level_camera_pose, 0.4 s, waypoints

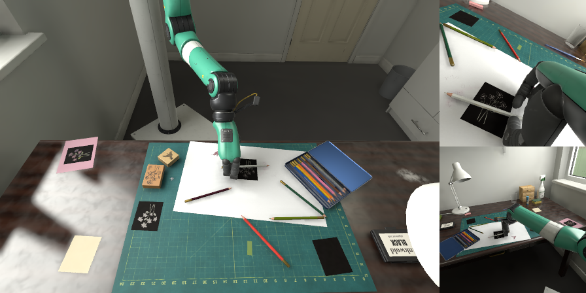R 63 588 405, 13 99 -1, -6 0 -100, 7, tips 24 39 133, 27 77 135, 9 54 90. Camera 1341, 2 76 65, 100 -3 0
R516647351513599499494500400007t500500500i500500500m500500500

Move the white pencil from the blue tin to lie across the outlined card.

R516641351513599499494500400012t500497500i499503500m500500503
